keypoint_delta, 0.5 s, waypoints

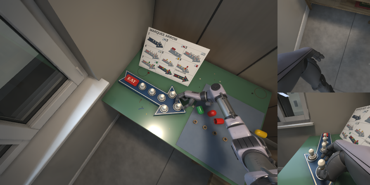R 271 836 241, -51 74 -43, -69 -5 72, 36, tips 15 22 124, 23 72 126, 5 72 125, -11 40 66, -27 38 59. L -159 1073 -440, 30 61 -74, 20 -79 -57, 96, tips 15 12 123, 26 -105 124, 5 -106 125, -16 -106 122, -40 -102 103. Base. Camera 1733, 0 93 36, 100 0 0

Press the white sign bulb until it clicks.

R468477474555544551561547544t500500500i500500500m500500500r500500500l500500500 L500500500500500500500500500t500500500i500500500m500500500 B500500500
